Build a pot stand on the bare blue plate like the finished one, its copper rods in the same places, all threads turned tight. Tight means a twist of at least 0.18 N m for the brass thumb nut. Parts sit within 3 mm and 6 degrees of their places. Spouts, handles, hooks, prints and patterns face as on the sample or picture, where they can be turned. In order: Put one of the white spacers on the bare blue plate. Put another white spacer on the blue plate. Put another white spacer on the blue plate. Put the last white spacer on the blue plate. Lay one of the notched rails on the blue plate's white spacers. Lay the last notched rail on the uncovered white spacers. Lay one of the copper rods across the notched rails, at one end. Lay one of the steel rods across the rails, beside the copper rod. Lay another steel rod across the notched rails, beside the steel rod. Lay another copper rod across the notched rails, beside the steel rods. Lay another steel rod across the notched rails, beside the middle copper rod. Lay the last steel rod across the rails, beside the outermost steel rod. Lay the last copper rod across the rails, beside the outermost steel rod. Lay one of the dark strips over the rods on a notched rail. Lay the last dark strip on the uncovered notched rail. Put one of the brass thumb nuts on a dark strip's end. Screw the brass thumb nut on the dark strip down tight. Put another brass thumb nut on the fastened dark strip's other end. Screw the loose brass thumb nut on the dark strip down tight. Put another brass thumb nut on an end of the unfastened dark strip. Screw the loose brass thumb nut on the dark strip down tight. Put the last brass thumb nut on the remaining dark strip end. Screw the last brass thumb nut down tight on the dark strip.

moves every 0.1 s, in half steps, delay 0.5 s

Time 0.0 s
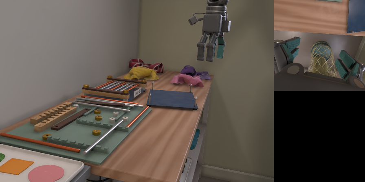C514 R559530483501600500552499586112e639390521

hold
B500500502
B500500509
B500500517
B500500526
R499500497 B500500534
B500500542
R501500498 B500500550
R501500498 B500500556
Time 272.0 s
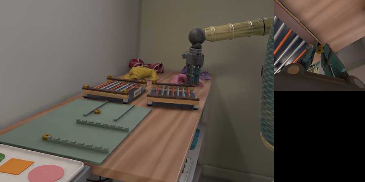C514 R571573605500600500597500524022e689493598

hold
R501498498500538500500
R501498498500572500500
R501498498500554500500
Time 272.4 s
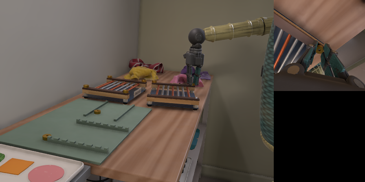C514 R571573605500600500598500521021e689492598

R501498498500522500500
hold
hold
R499498497500502500512
hold
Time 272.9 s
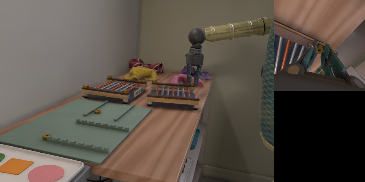C514 R571573605500600500600500491022e689492598

hold
R500500500
R500498500
R500486500
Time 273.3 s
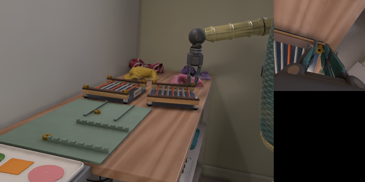C514 R571573605500600500599500486022e689492598

R496474494500498500500
R475468476500490500500
R452468457502482501518
R431476438503476499500e420410515
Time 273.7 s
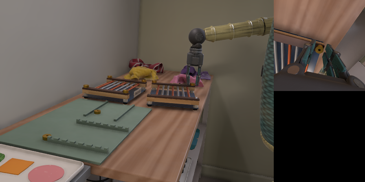C514 R571573605500600500599500486034e690492598

R417486424500470500500
R410494415500466500500
R408496414500466500500e379424504
R407498416499466502500e380446500
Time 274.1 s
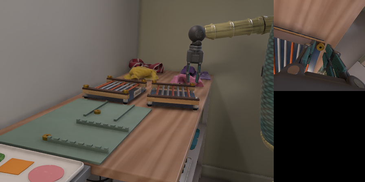C514 R568568601499600500600501491033e684484599

R410500420497466501500e380458496
R414502423497466501500e380462489
R410500421499466502500e380468485
R407498416499466502500e382474479
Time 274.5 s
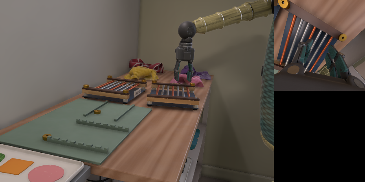C514 R550566585500600501599499514051e658464601

R408496414499466502500e383480476
R410498420499466502500e385486470
R410500421499464502500e390492468
R409500419499464502500e392498464
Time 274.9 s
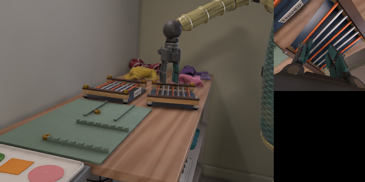C514 R531566567501600500592499539051e630455598

R407498416499466502500e395502461
R409496417499466502500e398506458
R409498419499466502500e402508455
R408500421499466502500e405512452
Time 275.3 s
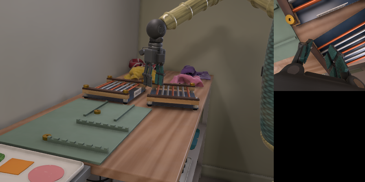C514 R511566548501600501579499562051e604451591

R410500420499466502500e408516449
R412504420499468502500e411522447
R417510426499470502500e417526448
R434524443499476502500e434530458
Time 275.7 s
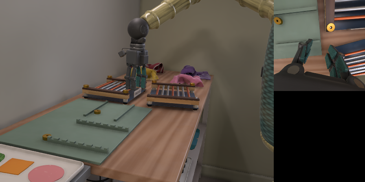C514 R491565530501600500560499580051e581452581

R456532464499482502500e452528469
R478528483e473522486
R491520495501498503500
R498512499
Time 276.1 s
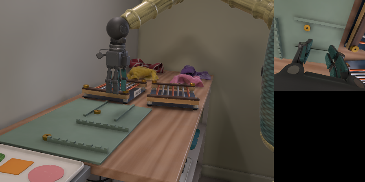C514 R472566512501600500538500593051e561456569

hold
R499500502
R499500502
hold
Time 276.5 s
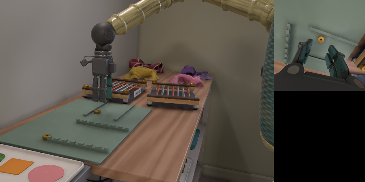C514 R464572504500600500528500596051e553461565

hold
hold
R497512501500496500500
R497526503500494500500
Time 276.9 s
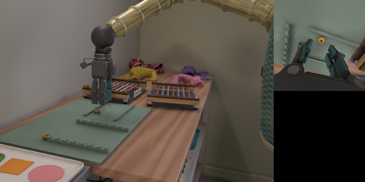C514 R464574505500600500528500596051e553461565

R497538503e491526501
R497542501500498500500e489528500
R501534498e491522501
R501520498
R502512501
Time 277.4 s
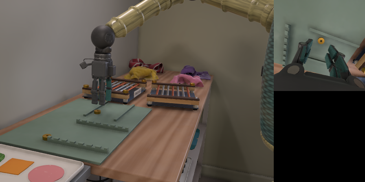C514 R464575505500600500526500597051e552463564

R502508501
R500502500
hold
hold
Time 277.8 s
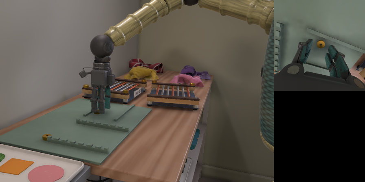C514 R463583505500600500525500597052e551468565

hold
R500500500500500500466
hold
hold
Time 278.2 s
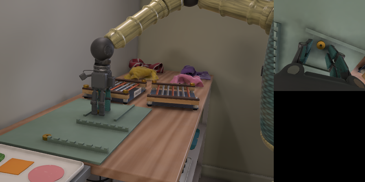C514 R463584505500600500525500597052e550468565

hold
hold
hold
R501496498
R501478498500500500490
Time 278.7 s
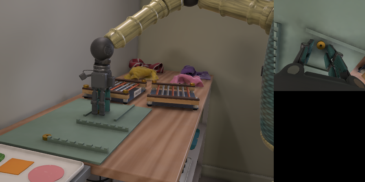C514 R463584505500600500525500597025e550468565

R500456500
R505434504500496500500e522468508
R515424510501490498500e534466517
R541434532499472497500e556470538
R567452555498454499500e579478557
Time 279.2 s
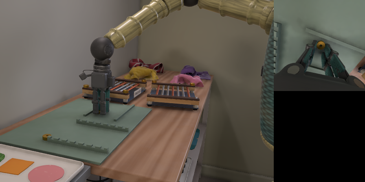C514 R463584505500600500525500597025e551467565

R585474570500444500500e593494571
R593490577500438500500e599504571
R596500581501434498500e604510569
R598502579501434498500e610516565
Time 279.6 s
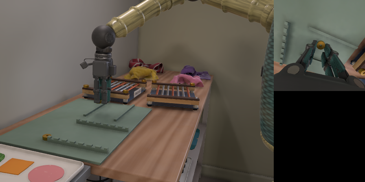C514 R466570507500600500518500598025e559459569

R598502579501436498500e614518560
R593504575501438498500e611522552
R579508564499446497500e592520539
R559512548501458498500e572520529
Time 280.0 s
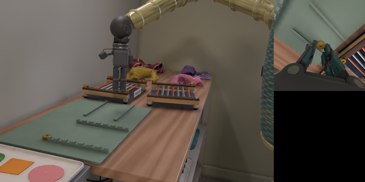C514 R485565523499600500474500597025e581459585

R536512529501474498500e541512515
R519512513501488498500e519508507
R506508507
R501506503
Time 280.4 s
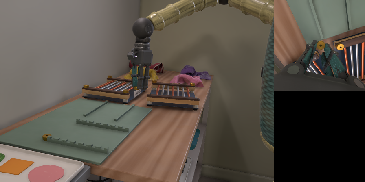C514 R505565540499600500433500574025e605464597

hold
hold
hold
R507502503
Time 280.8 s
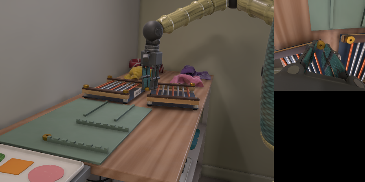C514 R512568546500600500421500562025e611466599

R514506507
R514510507
R509512505500498500500
R504514501
R502512501
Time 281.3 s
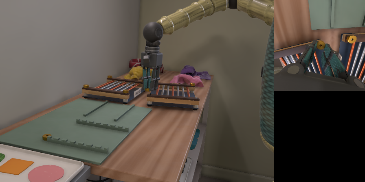C514 R512569547500600500421500562025e611466599

R500506500
R501504498
hold
hold
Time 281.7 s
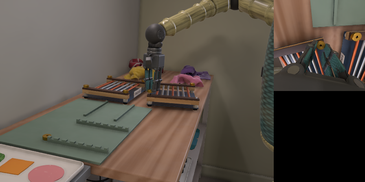C514 R515571548500600500421500561025e613467600

R501504498500506500500
R501504498500514500500
R501504496500524500500e501506503
R504504495502534501500
R504504495500546500500
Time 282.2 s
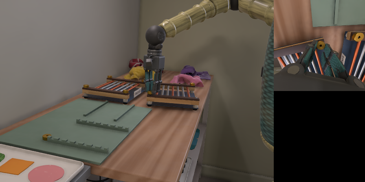C514 R515572548500600500421500561024e613468600

R505504493500554500500
R503500493501554498500e496496499
R503498493501550498500e496498499
R502496494500540500500e499496497
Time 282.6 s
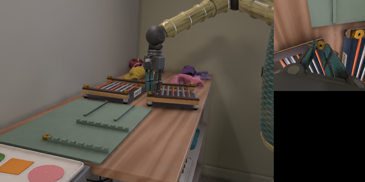C514 R515572548500600500430500571024e614468600

R501496496500530500500
R501494496500518500500
R501494498500510500500
hold
